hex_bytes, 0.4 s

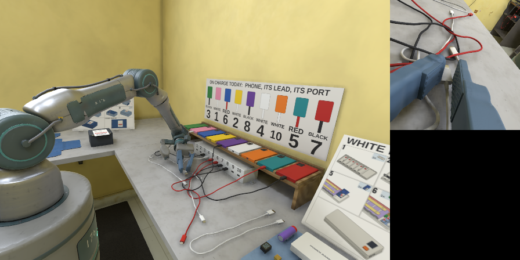R -38 395 745, 13 33 -93, -98 -10 -17, 14. Base. Camera 426, 1 28 96, 100 -4 0

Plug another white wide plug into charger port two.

80B8077FD800800800DE1800800800
